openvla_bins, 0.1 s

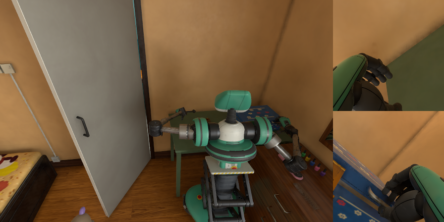R 1010 99 1537, 13 12 98, -8 -99 13, 17, tips 16 31 125, 22 66 127, 4 60 125, -12 61 121, -28 62 110. L 145 56 1645, 0 66 75, 10 75 -66, 48, tips 15 -15 124, 21 -78 126, 4 -78 125, -12 -79 122, -27 -81 109. Base. Camera 1080, -3 -84 -54

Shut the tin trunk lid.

128 128 128 128 128 128 6 128 128 128 128 127 127 128 128 128 128 128 128 128 128 128 128 128 128 128 128 128 128 128 128 128 128 128 128 128 128 128 128 128 128 128 128 128 128 128 128
